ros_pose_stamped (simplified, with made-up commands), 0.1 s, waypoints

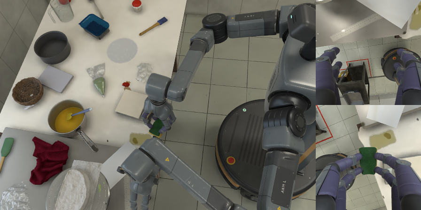R 527 273 758, 5 14 -99, 99 -15 2, 32, tips 22 -26 176, 22 26 176, -22 27 176, -22 -27 176. L 462 544 804, 0 0 -100, 0 -100 0, 151, tips 22 88 176, 22 -88 176, -22 -88 176, -22 88 176. Camera 230 742 1952, 24 -41 -88, -93 -34 -10
right_pose: {position: {x: 0.5271, y: 0.2731, z: 0.7585}, orientation: {x: -0.756, y: -0.651, z: -0.062, w: 0.037}}
right_gripper: {position: 0.0322}
right_thumb: {thumb_x: 0.0223, thumb_y: -0.0257, thumb_z: 0.1764}
right_index: {index_x: 0.0221, index_y: 0.0257, index_z: 0.1764}
right_middle: {middle_x: -0.0221, middle_y: 0.0266, middle_z: 0.1761}
right_ring: {ring_x: -0.0221, ring_y: -0.0270, ring_z: 0.1764}
left_pose: {position: {x: 0.4621, y: 0.5437, z: 0.8036}, orientation: {x: -1.000, y: 0.000, z: 0.000, w: 0.000}}
left_gripper: {position: 0.1513}
left_thumb: {thumb_x: 0.0221, thumb_y: 0.0876, thumb_z: 0.1759}
left_index: {index_x: 0.0221, index_y: -0.0876, index_z: 0.1759}
left_middle: {middle_x: -0.0221, middle_y: -0.0876, middle_z: 0.1759}
left_ring: {ring_x: -0.0221, ring_y: 0.0877, ring_z: 0.1759}

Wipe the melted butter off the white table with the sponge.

right_pose: {position: {x: 0.5302, y: 0.3168, z: 0.7565}, orientation: {x: -0.751, y: -0.656, z: -0.071, w: 0.037}}
right_gripper: {position: 0.0282}
right_thumb: {thumb_x: 0.0223, thumb_y: -0.0241, thumb_z: 0.1760}
right_index: {index_x: 0.0221, index_y: 0.0232, index_z: 0.1752}
right_middle: {middle_x: -0.0221, middle_y: 0.0233, middle_z: 0.1752}
right_ring: {ring_x: -0.0221, ring_y: -0.0226, ring_z: 0.1756}
left_pose: {position: {x: 0.4622, y: 0.5434, z: 0.8032}, orientation: {x: -1.000, y: 0.000, z: 0.000, w: 0.000}}
